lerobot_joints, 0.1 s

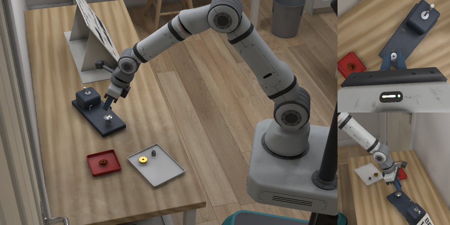R joints 0 32 99 0 24 0, 700 0 104, 41 0 -91, 0 -100 0, 15. Torso joints 437. Camera 166 1500 1356, 16 -76 -63, -98 -21 1
{"j1.pos": 0.0, "j2.pos": 32.3, "j3.pos": 99.3, "j4.pos": 0.4, "j5.pos": 23.9, "j6.pos": -0.1, "grip.pos": 13, "t1.pos": 437.5}

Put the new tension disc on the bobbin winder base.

{"j1.pos": 0.0, "j2.pos": 32.7, "j3.pos": 99.4, "j4.pos": 0.4, "j5.pos": 23.5, "j6.pos": -0.1, "grip.pos": 8, "t1.pos": 437.5}
